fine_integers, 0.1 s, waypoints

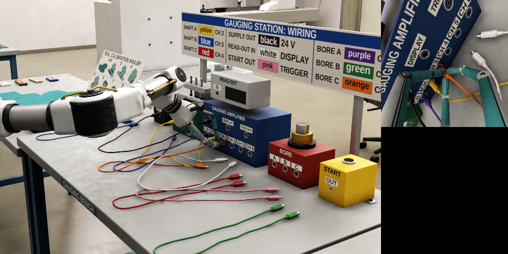R 840 -174 899, 74 8 -67, -67 -8 -74, 8, tips 0 -5 197, 10 7 199, -11 9 198. Base. Camera 98 -1699 1447, 38 88 -28, 92 -39 -1
84044,-17376,89910,-18083,16155,-7160,828,0,-515,19734,1021,713,19913,-1057,921,19824,0,0,0

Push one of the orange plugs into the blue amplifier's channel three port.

83486,-17417,89759,-18042,16113,-7201,405,0,-345,19624,-1254,64,19018,944,117,19055,8,30,2
